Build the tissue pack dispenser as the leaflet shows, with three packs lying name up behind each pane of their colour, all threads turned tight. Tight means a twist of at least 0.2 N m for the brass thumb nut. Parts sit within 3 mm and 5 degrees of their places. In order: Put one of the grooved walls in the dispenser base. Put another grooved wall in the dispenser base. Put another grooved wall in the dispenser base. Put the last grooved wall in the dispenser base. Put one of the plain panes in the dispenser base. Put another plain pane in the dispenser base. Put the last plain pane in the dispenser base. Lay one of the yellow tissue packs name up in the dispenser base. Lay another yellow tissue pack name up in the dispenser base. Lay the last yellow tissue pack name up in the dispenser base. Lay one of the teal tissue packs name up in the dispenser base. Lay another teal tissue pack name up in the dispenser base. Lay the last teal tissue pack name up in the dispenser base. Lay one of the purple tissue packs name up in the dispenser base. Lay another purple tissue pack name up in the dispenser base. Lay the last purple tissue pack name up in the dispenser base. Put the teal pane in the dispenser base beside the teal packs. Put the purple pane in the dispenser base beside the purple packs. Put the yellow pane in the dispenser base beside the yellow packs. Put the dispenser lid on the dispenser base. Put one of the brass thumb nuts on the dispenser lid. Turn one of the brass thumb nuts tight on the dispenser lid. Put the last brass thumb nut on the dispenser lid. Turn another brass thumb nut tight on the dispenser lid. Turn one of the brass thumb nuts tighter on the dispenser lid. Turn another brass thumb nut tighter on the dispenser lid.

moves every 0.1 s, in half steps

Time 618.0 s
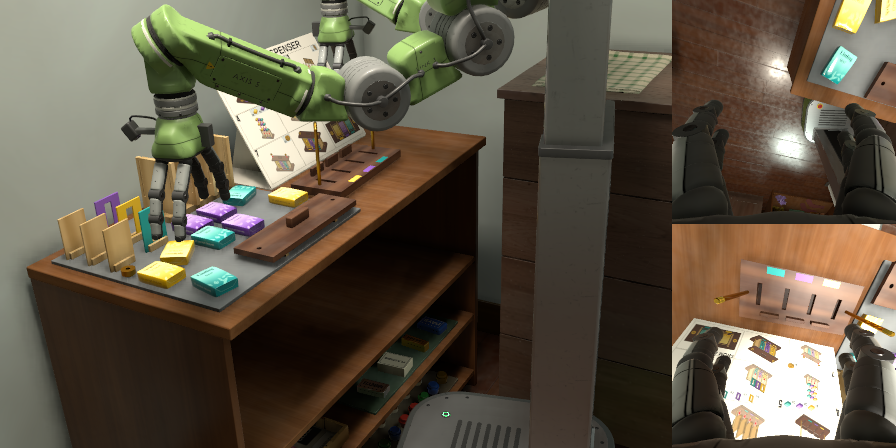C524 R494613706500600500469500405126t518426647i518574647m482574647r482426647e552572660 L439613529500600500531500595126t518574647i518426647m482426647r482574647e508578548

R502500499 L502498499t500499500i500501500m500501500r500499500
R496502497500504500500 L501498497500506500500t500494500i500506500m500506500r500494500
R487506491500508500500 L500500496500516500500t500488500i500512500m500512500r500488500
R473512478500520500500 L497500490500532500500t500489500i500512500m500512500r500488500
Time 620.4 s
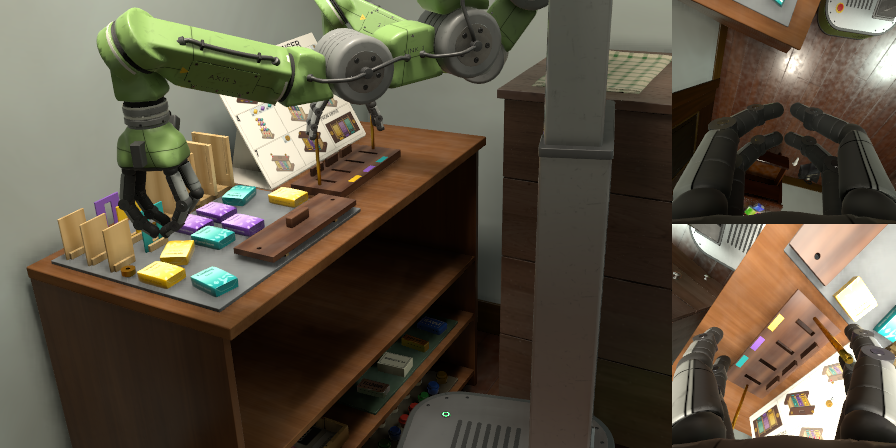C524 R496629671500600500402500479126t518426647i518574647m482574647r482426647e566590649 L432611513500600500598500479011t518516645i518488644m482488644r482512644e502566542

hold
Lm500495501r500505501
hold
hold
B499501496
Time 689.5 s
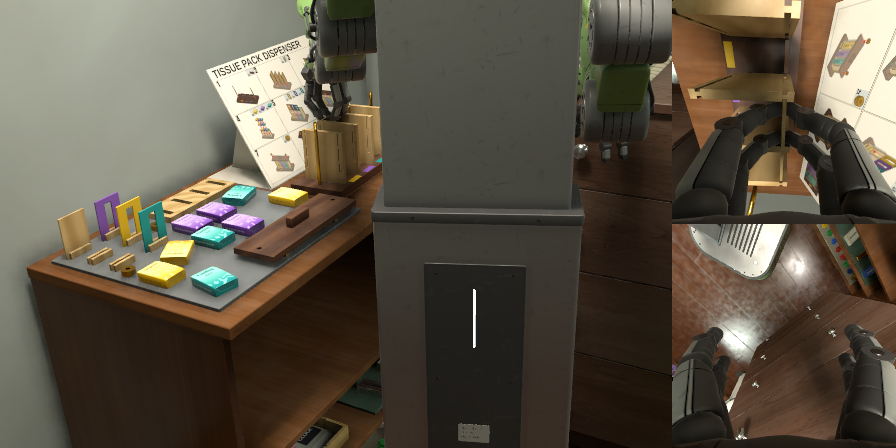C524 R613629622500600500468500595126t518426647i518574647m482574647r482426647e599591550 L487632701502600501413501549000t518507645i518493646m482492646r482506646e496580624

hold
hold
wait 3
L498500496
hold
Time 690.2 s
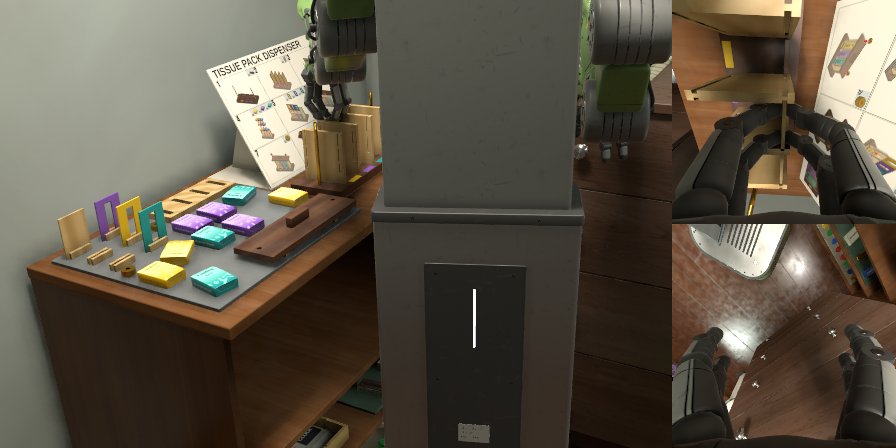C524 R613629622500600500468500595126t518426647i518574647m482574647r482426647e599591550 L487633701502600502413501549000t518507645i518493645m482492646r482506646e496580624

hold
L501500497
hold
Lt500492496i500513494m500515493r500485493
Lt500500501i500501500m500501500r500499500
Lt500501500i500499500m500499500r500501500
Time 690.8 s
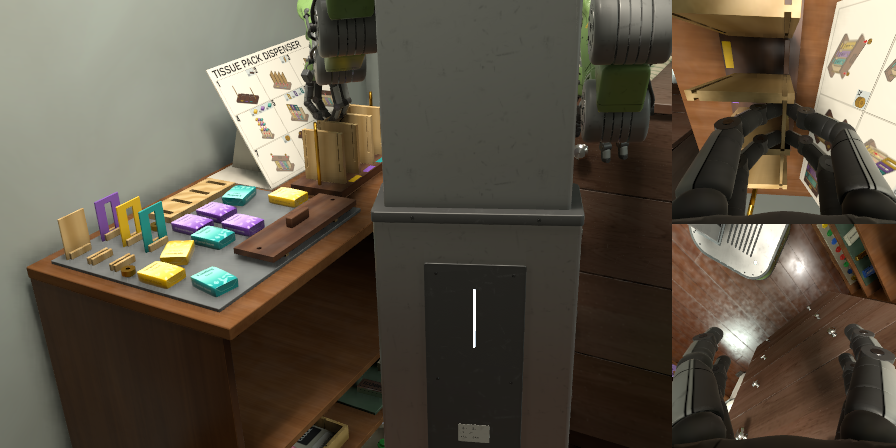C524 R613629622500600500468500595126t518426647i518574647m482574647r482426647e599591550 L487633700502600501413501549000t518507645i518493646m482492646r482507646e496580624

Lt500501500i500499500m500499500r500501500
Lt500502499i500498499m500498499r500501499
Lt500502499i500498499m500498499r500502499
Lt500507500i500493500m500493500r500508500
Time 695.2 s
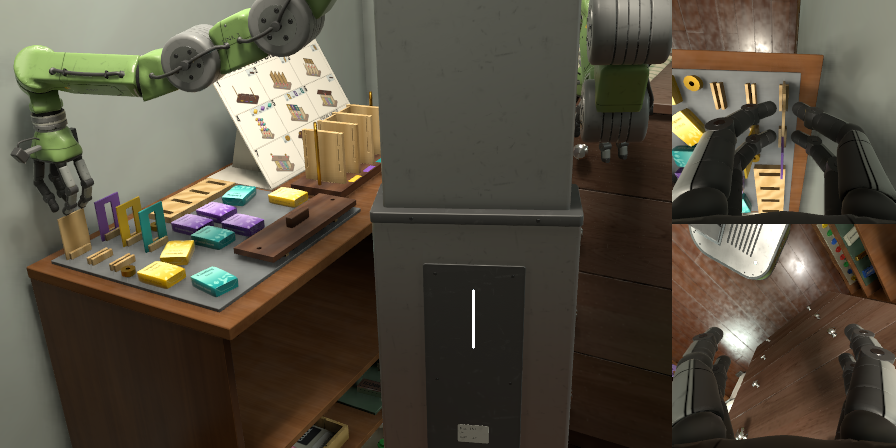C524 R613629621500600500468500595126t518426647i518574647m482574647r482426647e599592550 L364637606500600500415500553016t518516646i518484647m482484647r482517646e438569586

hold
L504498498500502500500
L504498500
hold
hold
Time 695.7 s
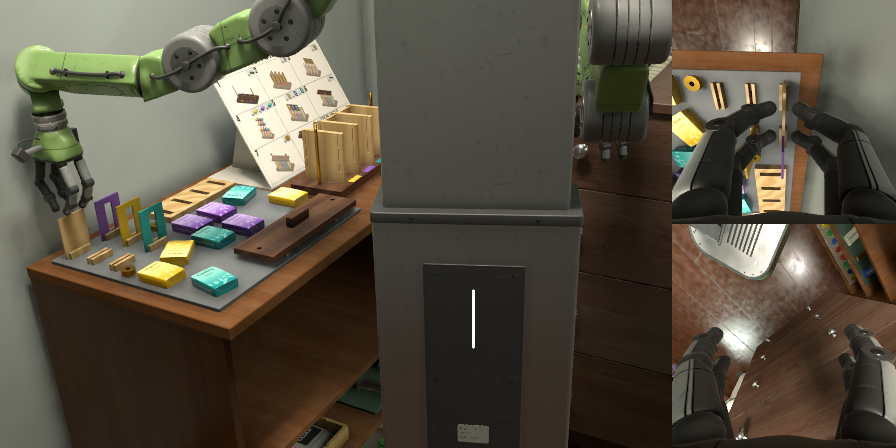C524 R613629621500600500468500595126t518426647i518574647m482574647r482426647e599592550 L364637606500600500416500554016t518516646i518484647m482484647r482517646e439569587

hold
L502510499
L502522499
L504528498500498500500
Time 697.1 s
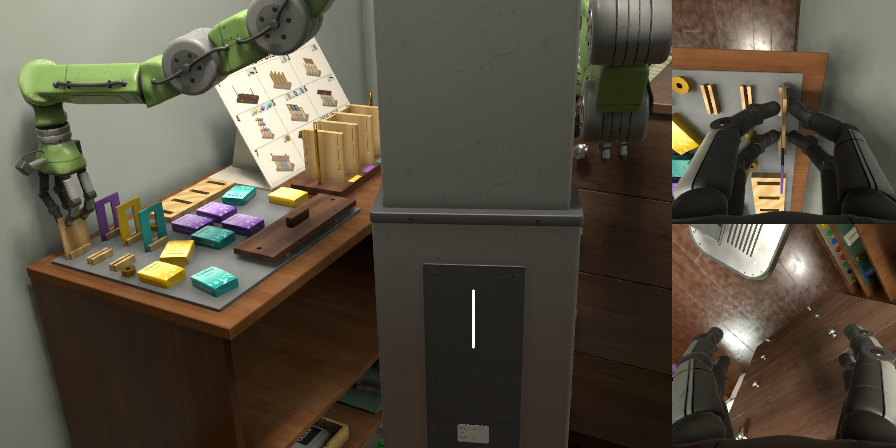C524 R613629621500600500468500595126t518426647i518574647m482574647r482426647e599592550 L364643606500600500415500553007t518512646i518489647m482488647r482512647e439570587

Lt500496501i500505500m500505500r500495500
Lt500495500i500505500m500506500r500495500
Lt500494500i500505500m500505500r500495500
Lt500492496i500511495m500511495r500490495
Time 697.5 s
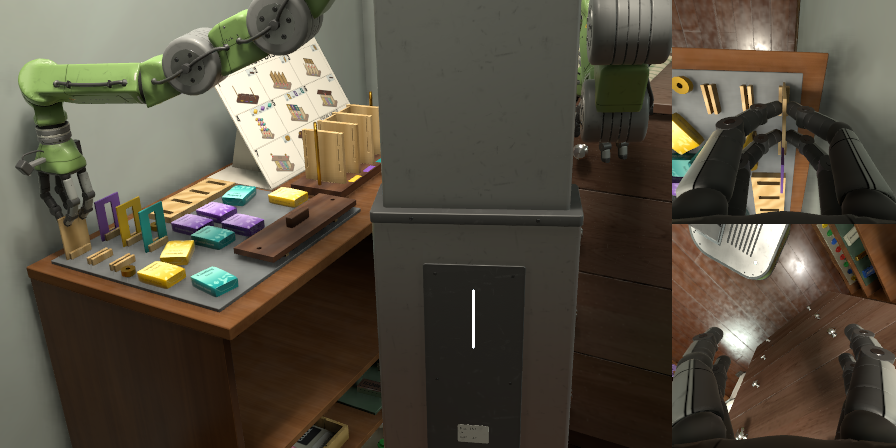C524 R613629621500600500468500595126t518426647i518574647m482574647r482426647e599592550 L364643606500600500415500553001t518508648i518492648m482492648r482509648e439570587

Lt500486492i500521488m500522488r500479489
Lt500480488i500530481m500530481r500472482
L502490499t500481489i500528482m500528482
L502476499i500527483
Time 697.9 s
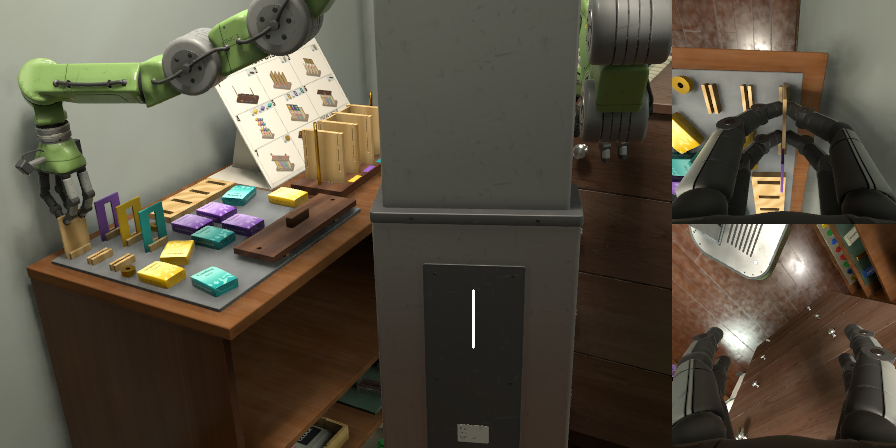C524 R613629621500600500468500595126t518426647i518574647m482574647r482426647e599592550 L364642607500600500415500553000t518507646i518493646m482494646r482507646e439570587

L510452502m500527483r500473484
L524428508500502500500
L547420519500504500500
L570426532499506498500
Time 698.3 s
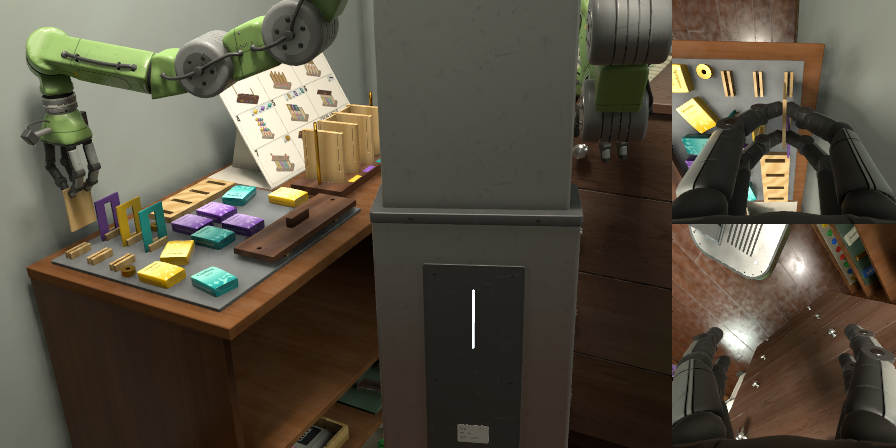C524 R613629621500600500468500595126t518426647i518574647m482574647r482426647e599592550 L371628609499600500416499555000t518507646i518493646m482494646r482507646e444571587

L587438544499506498500
L594448549499504498500
L596456553499504498500
L595462556501504497500
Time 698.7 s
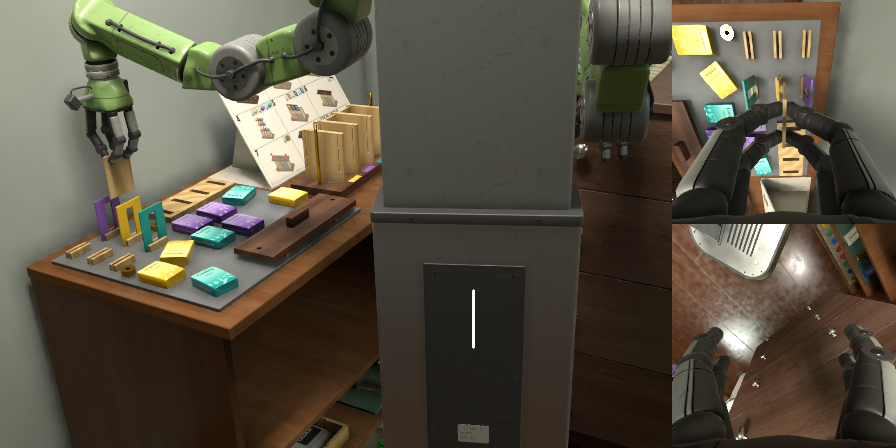C524 R613629622500600500468500595126t518426647i518574647m482574647r482426647e599592550 L387619619498600500418499557000t518507646i518493646m482494646r482507646e457575589

L594468558
Re500502500 L593472561e552488514
L593474565
L594476567
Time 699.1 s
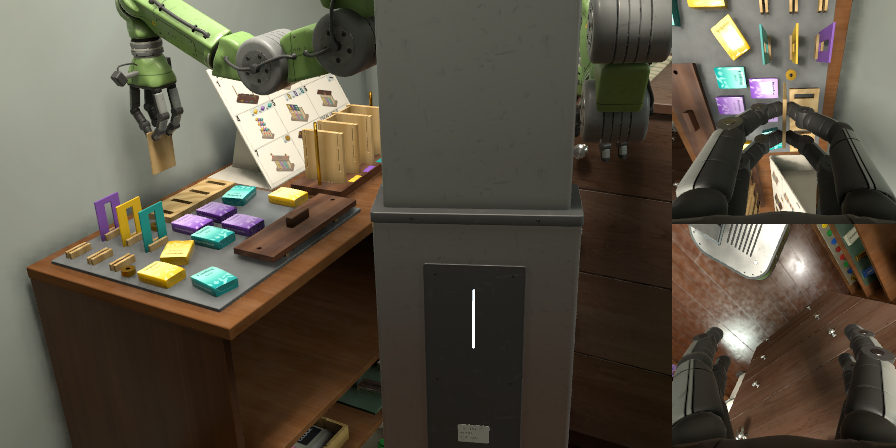C524 R613629622500600500468500595126t518426647i518574647m482574647r482426647e599592550 L409612634499600501419499558000t518507646i518493646m482494646r482507646e468573592

L593478570499498498500
L591480571499496498500
L591482571501496497500
L590484569501496497500
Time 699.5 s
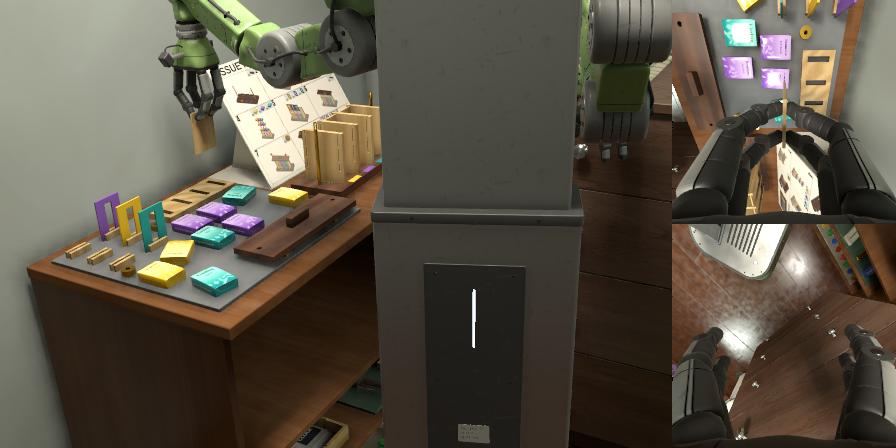C524 R613629622500600500468500595126t518426647i518574647m482574647r482426647e599592550 L427608649499600500417499556000t518507646i518493646m482494646r482507646e477572596

L588482570501494497500
L590484569501494497500
L590486569502494499500
L591488566500496500500
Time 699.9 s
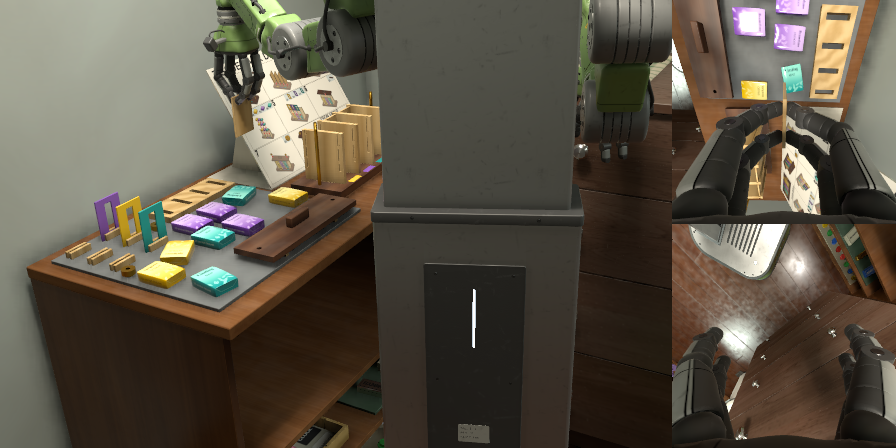C524 R613629622500600500468500595126t518426647i518574647m482574647r482426647e599592550 L446605664499600500415499552000t518507646i518493646m482494646r482507646e482571602

L593486565500496500500
L595488565502496499500
L596490562502496499500
L596494559502496499500
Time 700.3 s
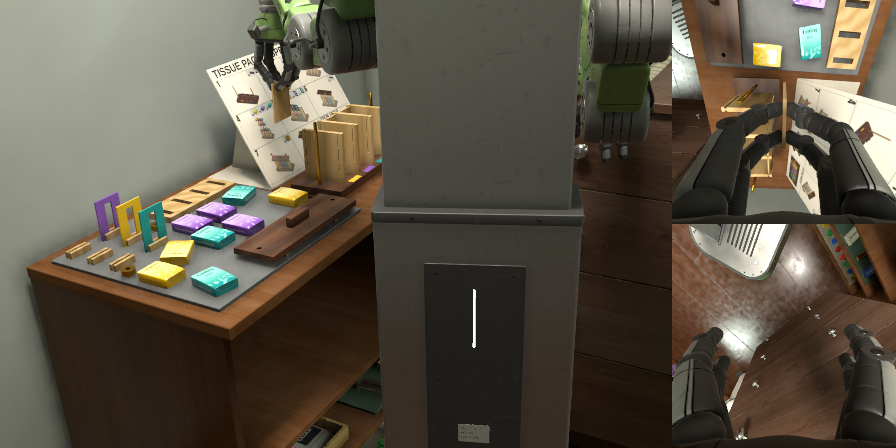C524 R613629622500600500468500595126t518426647i518574647m482574647r482426647e599592550 L466604678499600500413499550000t518507646i518493646m482494646r482507646e488569609

L588498552
L575508543
L550516529
L523522511
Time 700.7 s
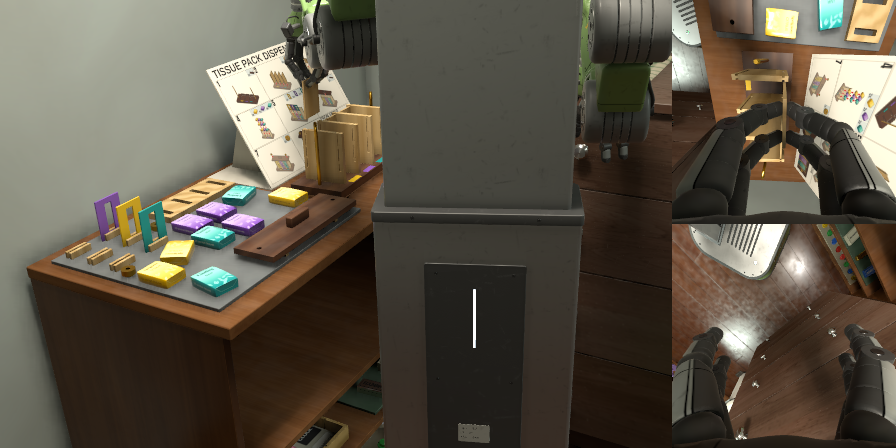C524 R613629622500600500468500595126t518426647i518574647m482574647r482426647e599592550 L479606687499600500413499549000t518507646i518493646m482494646r482507646e493571616

L506520499502498499500
hold
hold
L499498498
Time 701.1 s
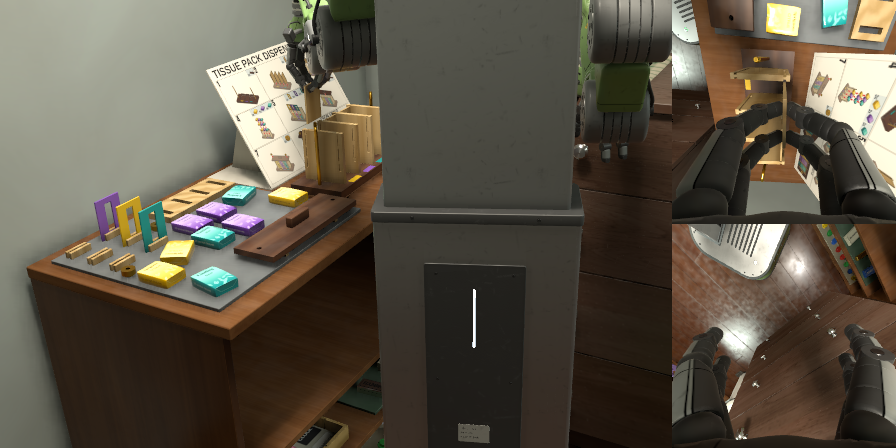C524 R613629621500600500468500595126t518426647i518574647m482574647r482426647e599592550 L479608687499600500412499548000t518507646i518493646m482494646r482507646e494573616

hold
hold
hold
hold
L500498496
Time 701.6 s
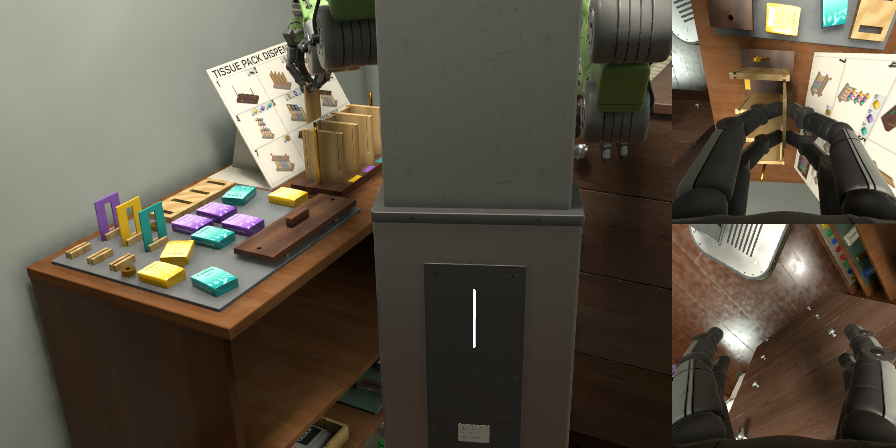C524 R613629622500600500468500595126t518426647i518574647m482574647r482426647e599592550 L479608687499600500412499548000t518507646i518493646m482494646r482507646e493573616

hold
hold
hold
L500500496502502499500
L498504492501504497500
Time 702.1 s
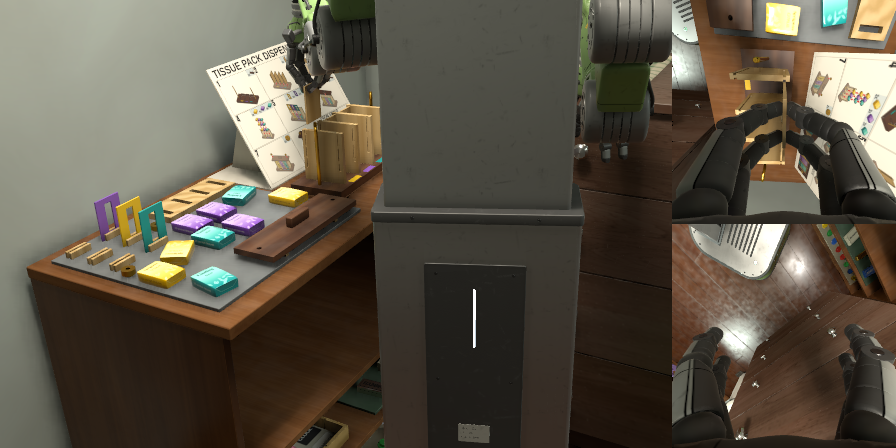C524 R613629622500600500468500595126t518426647i518574647m482574647r482426647e599592550 L479608687500600501413499549000t518507646i518493646m482494646r482507646e493574615

L498506492501504497500
L500506496e501502497
L501506497e501500497
L499508498e502500499
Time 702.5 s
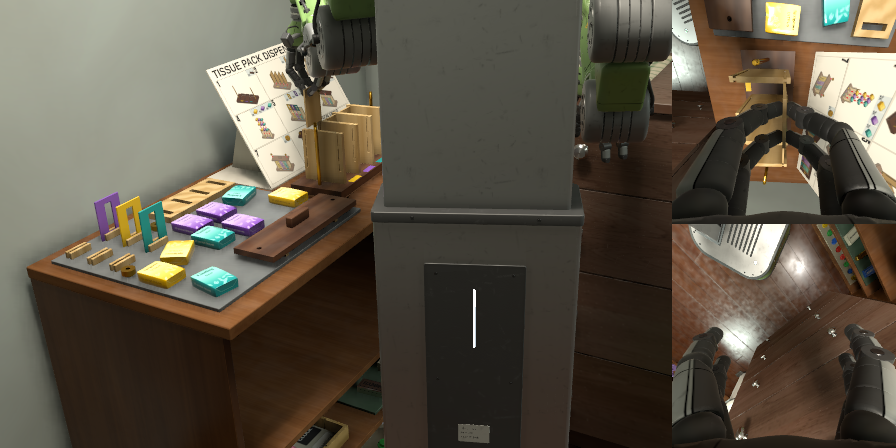C524 R613629621500600500468500595126t518426647i518574647m482574647r482426647e599592550 L479610686501600501414500550000t518507646i518493646m482494646r482507646e493574614

L499510498e502502499
L501510497e503502496
Le501502497
hold
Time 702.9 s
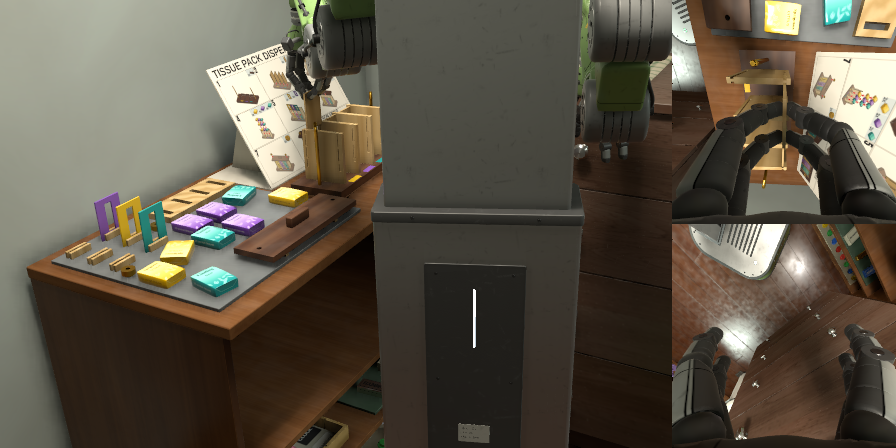C524 R613629622500600500468500595126t518426647i518574647m482574647r482426647e599592550 L479612686501600501414500550000t518507646i518493646m482494646r482507646e493575614

hold
L501510497
L501526497
L501548497
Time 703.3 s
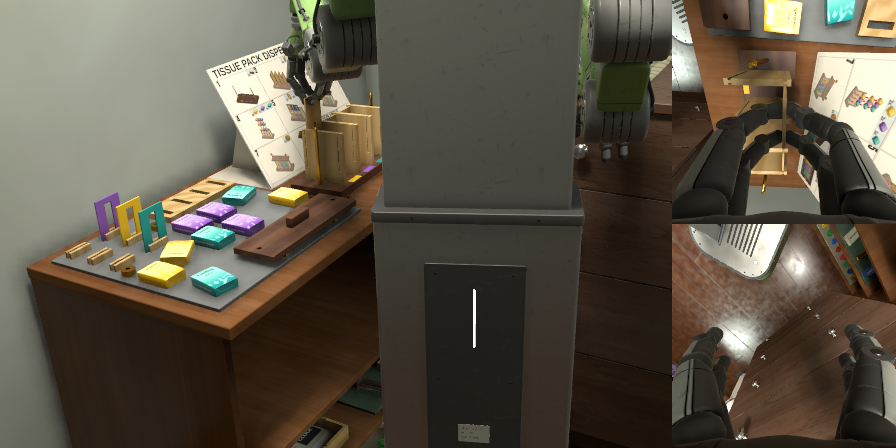C524 R613629621500600500468500595126t518426647i518574647m482574647r482426647e599592550 L479615686501600501414500550000t518507646i518493646m482494646r482507646e493576613

L500562500
L499568498
L501564497
L501546497
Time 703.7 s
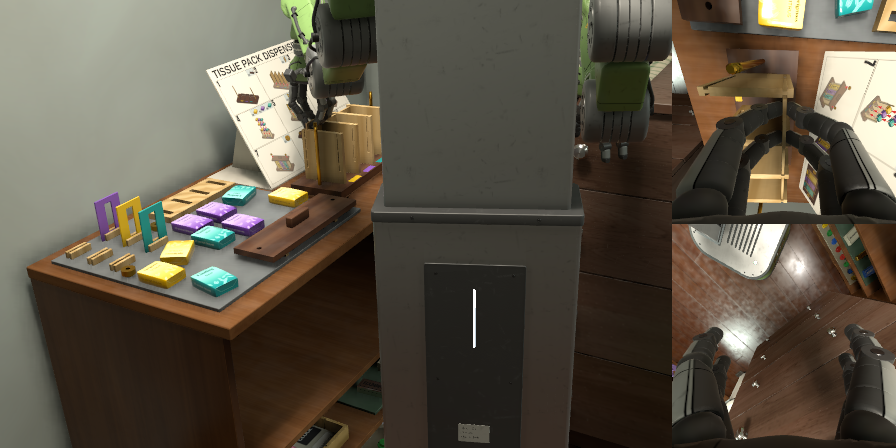C524 R613629622500600500468500595126t518426647i518574647m482574647r482426647e599592550 L479630686501600501414501550000t518507646i518493646m482494646r482507646e494583612

L501528497
L501512497
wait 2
Lt500486493i500521488m500521488r500479488
Lt500495498i500508497m500508497r500492497
Lt500501500i500499500m500499500r500501500
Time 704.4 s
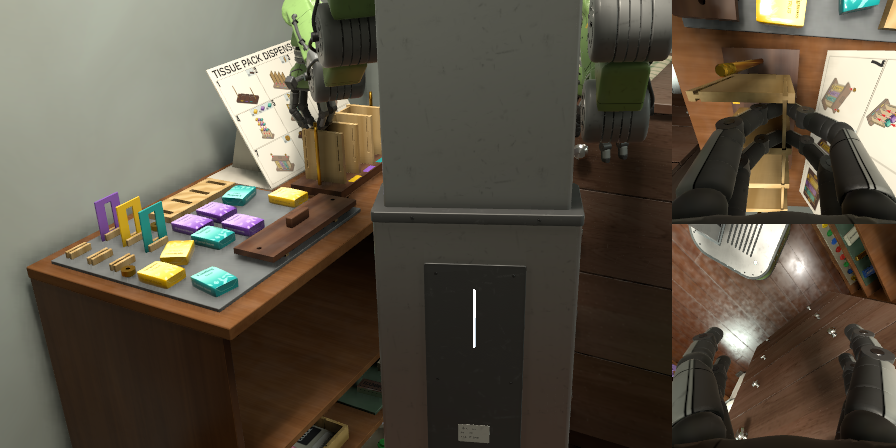C524 R613629622500600500468500595126t518426647i518574647m482574647r482426647e599592550 L479632686501600501414500550000t518508647i518492647m482492647r482509647e494585611

Lt500501500i500499500m500499500r500501500
Lt500502500i500499500m500499500r500501500
Lt500502500i500498500m500498500r500502500
Lt500505500i500494500m500493500r500505500
Lt500507500i500492500m500492500r500508500
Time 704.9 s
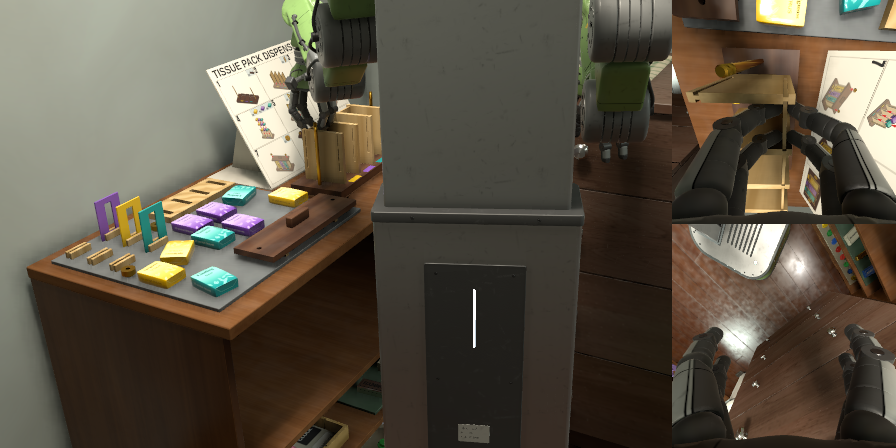C524 R613629622500600500468500595126t518426647i518574647m482574647r482426647e599592550 L479633686501600501414500550004t518511647i518490647m482491647r482511647e494585611

Lt500505500i500494500r500505500
Lm500497500
hold
hold
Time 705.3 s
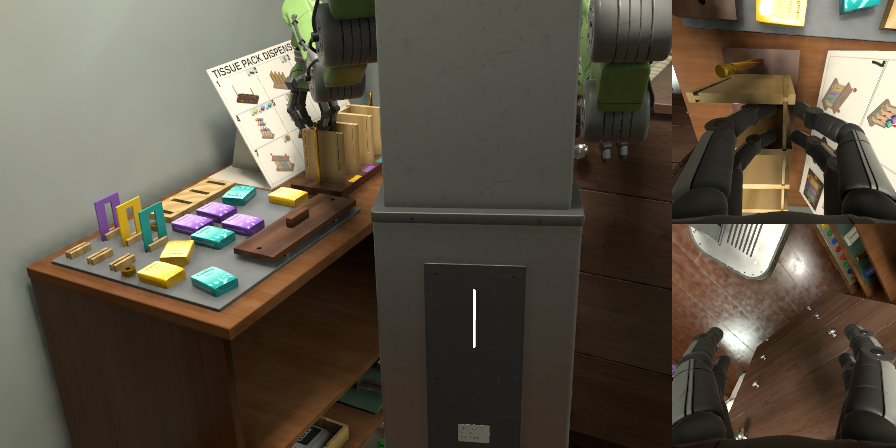C524 R613629622500600500468500595126t518426647i518574647m482574647r482426647e599592550 L479633686501600501414500550017t518516647i518484647m482484647r482516647e494585611

L499484498t500505500i500495500m500495500r500505500e500508504
L498464496501498502500t500511500i500489500m500489500r500511500
L496438484500490500500t500515500i500484500m500484500r500516500
L491420469500482500500t500517500i500482500m500482500r500518500
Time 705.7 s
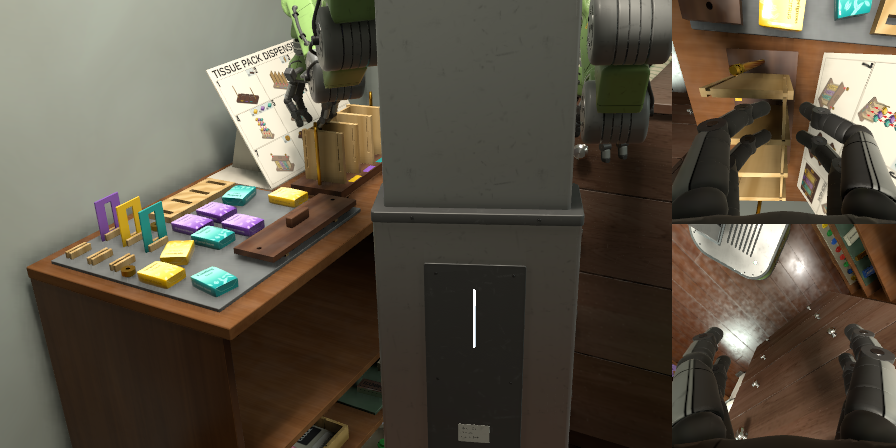C524 R613629622500600500468500595126t518426647i518574647m482574647r482426647e599592550 L479626685500600502412500548036t518526647i518475647m482475647r482525647e494585611

L480426443500476500500
L469444419500474500500
L462468405499478498500
L461484408499482498500i500499500
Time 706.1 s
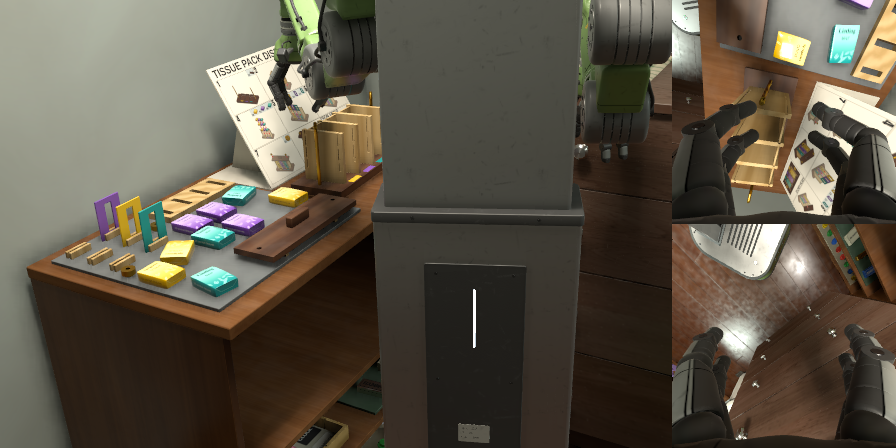C524 R613629621500600499468500595126t518426647i518574647m482574647r482426647e599592550 L474614673500600503406499534059t518538647i518463647m482462647r482537647e493581600

L469494428500486500500
L481496453498490501500
L491500478
hold
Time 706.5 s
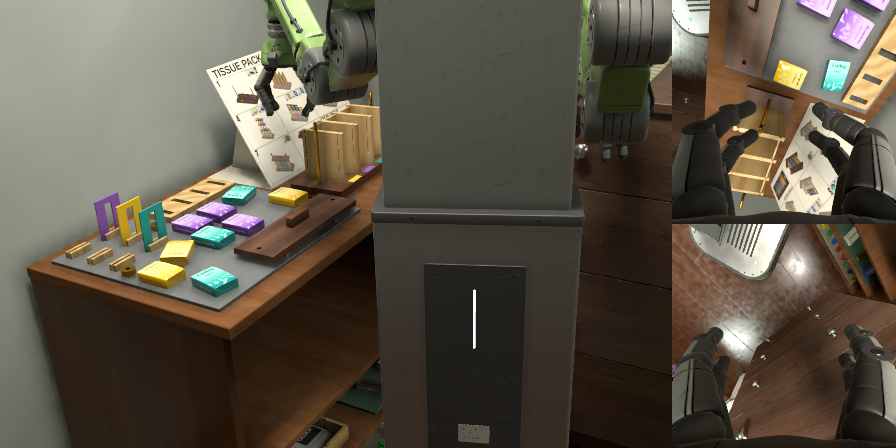C524 R613629621500600500468500595126t518426647i518574647m482574647r482426647e599592551 L468613660500600503403500525060t518538647i518462647m482462647r482538647e494580592

hold
L501498497
hold
hold
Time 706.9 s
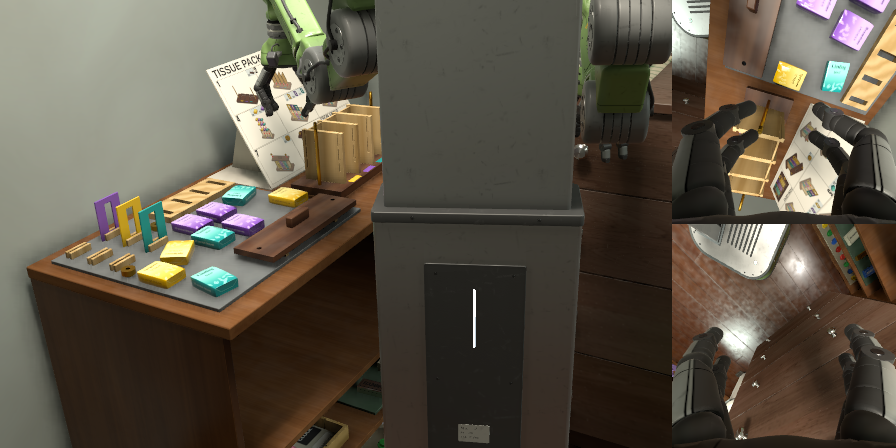C524 R613629622500600500468500595126t518426647i518574647m482574647r482426647e599592550 L468613660500600502403500525060t518538647i518462647m482462647r482538647e494580592

B500500501
B502496511
B505490528
B509484546
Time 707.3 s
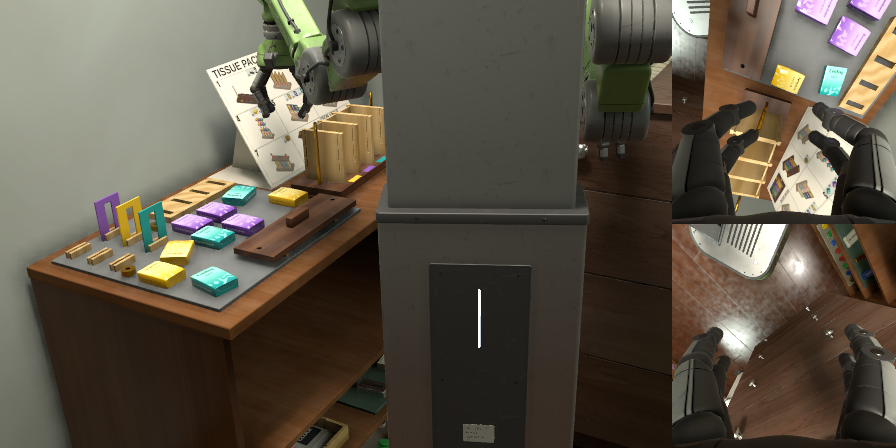C524 R612629623500600500466500594126t518426647i518574647m482574647r482426647e601592553 L466613658500600502403500523060t518538647i518462647m482462647r482538647e494580591

B511481557
B512481558
B510483551
B507488535
